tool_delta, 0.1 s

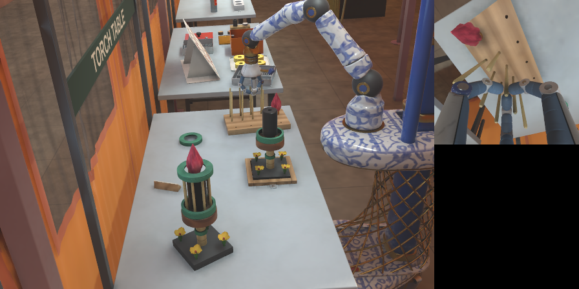R 107 834 1942, 0 100 1, -79 0 -61, 10, tips 0 -15 132, 11 6 133, -11 6 132. Base. Camera 985, -3 49 87, 100 6 0

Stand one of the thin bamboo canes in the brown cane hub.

R500500500500500500492t500504500i496498500m504497500
